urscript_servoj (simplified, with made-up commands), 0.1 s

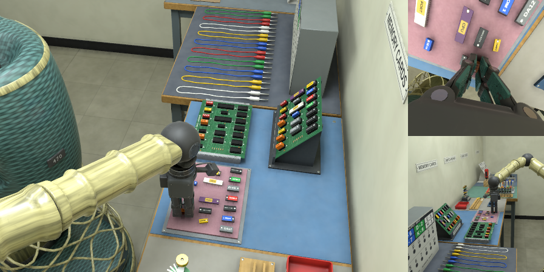R joints 119 24 72 116 112 74 53, 584 59 33, 0 0 -100, 51 -86 0, 10. Torso joints 469. Camera 989 -457 911, -40 60 -69, 83 55 0
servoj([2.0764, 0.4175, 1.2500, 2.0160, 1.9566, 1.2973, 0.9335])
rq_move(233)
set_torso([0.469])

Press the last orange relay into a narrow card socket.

rq_move(255)
